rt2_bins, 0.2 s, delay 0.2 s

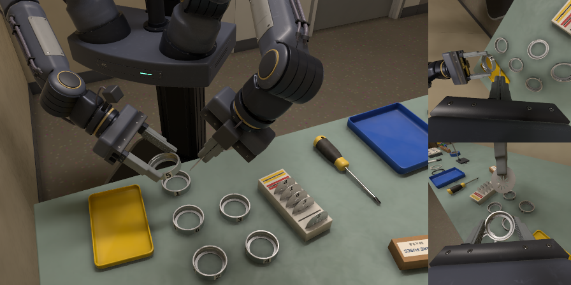R 550 296 940, -3 84 -54, 100 3 0, 63. L 561 394 1005, 1 -55 -84, 20 82 -54, 0. Camera 1033 581 1491, -69 -26 -67, -34 94 -1

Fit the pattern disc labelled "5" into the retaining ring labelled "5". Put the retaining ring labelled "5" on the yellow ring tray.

0 134 123 130 130 128 128 132 134 105 125 117 137 139 255
